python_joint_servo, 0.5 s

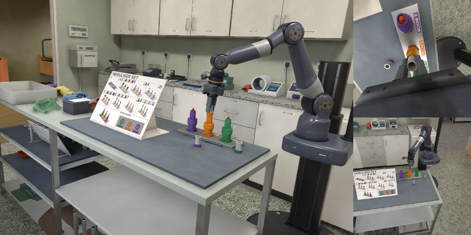R joints 42 37 71 -5 67 48, 439 -360 155, 1 -11 -99, -100 -4 0, 23. Torso joints 499. Base. Camera 1486 324 421, -74 -63 -25, -66 75 6
arm.servo_j([0.728, 0.648, 1.248, -0.082, 1.168, 0.832])
arm.gripper.move(0.023)
torso.move(0.499)
base.move(0.000, 0.000, 0.000)

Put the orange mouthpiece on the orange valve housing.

arm.servo_j([0.731, 0.678, 1.271, -0.072, 1.122, 0.829])
arm.gripper.move(0.020)
